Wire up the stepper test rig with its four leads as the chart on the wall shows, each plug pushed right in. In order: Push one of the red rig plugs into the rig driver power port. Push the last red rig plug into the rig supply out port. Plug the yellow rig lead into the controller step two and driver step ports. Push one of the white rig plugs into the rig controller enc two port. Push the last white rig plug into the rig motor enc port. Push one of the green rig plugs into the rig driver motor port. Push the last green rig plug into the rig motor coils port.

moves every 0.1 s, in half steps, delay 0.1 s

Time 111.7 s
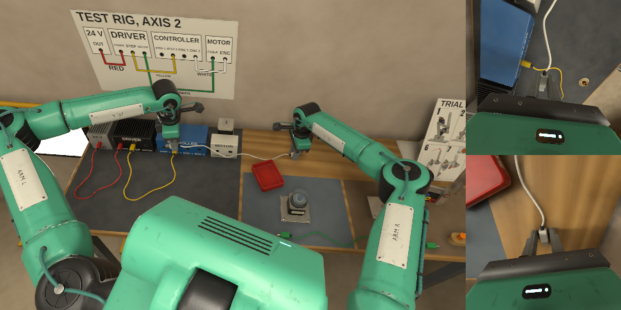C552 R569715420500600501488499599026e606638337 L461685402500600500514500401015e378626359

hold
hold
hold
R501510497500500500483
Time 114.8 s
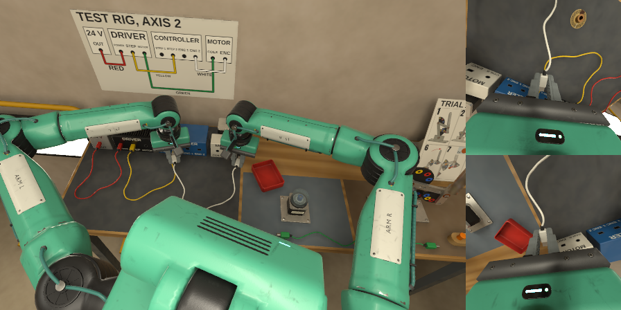C552 R511692389500600501403500525015e592622341 L461691391500600500402500481015e374630357

R475560529500474500500 L502536503500534500500e503514505
R486556536501482502500 L502534508500524500500e507516508
R495542538501490502500 L502526515500514500500
R500524535503496501500 L503514521500506500500
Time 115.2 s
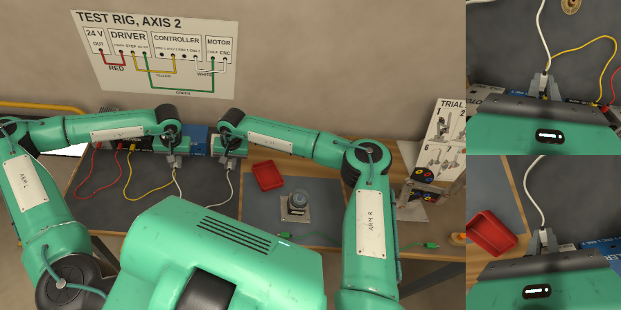C552 R506704396500600500400500507015e583631345 L461699393500600500400500504015e375633358

R502512531502498499500 L504506526
R504506526 L504504526
R504500514 L502502515
R502498503 L502498503502502499500
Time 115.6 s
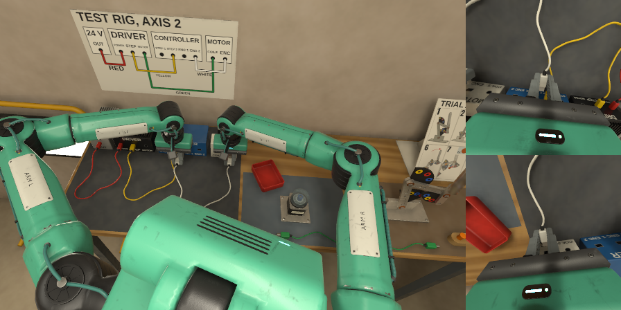C552 R507707403500600500400500506015e579634347 L462701399500600500400500506015e377634360

hold
hold
R502498499
R502498503
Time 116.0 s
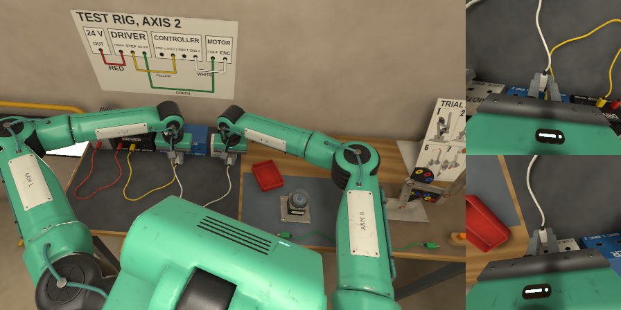C552 R506707403500600500400500506015e579634347 L462701399501600500400501507015e377634360

R501496506
R501496509
R501496509
R502498508
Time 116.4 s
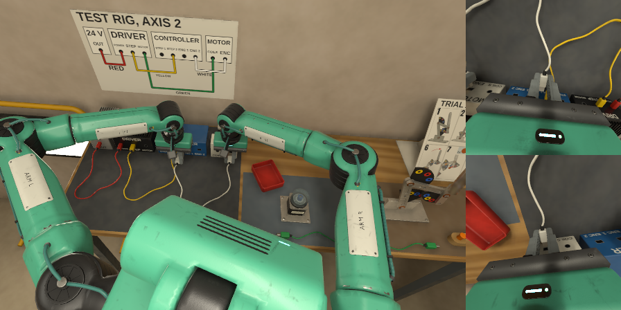C552 R506707405500600500400500506015e578635347 L462701399501600500400501507015e377634360

R503498510
R503498510
R503498510
R502498508503500501500
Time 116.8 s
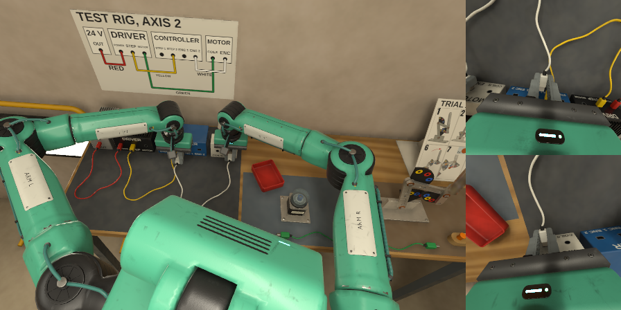C552 R507706407500600500400500506015e576635347 L462701399501600500400501507015e377634360

R502500511
R503500512
R504500514
R504500514
